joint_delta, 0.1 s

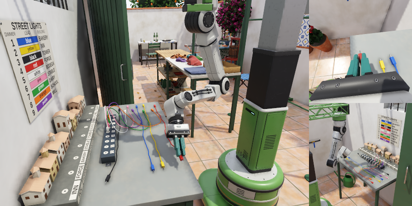R joints -20 -29 -19 127 30 -67 116, 494 292 62, 5 77 -64, 99 2 11, 11. Torso joints 591. Base. Camera 681 929 562, -12 -92 -38, -99 15 -3

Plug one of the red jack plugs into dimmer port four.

R493495452572319465549489 B500500500
